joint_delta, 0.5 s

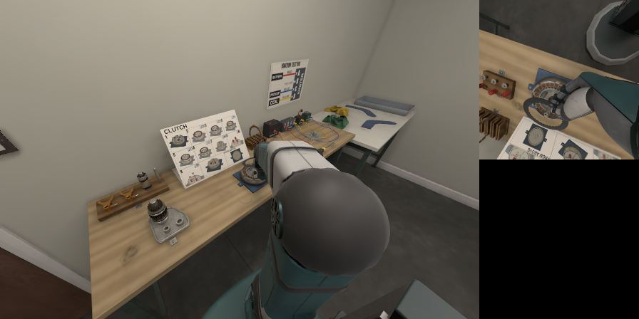R joints 32 -8 129 27 166, 455 -253 124, 86 -36 -36, -38 0 -93, 0, tips 16 41 124, 25 51 125, 6 51 125. Torso joints 476. Base. Head -32 37. Camera 14 127 592, 68 -42 -60, -53 -85 0

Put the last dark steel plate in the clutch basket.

R497520507482539500t502531484i495485493m498485491 B500500500
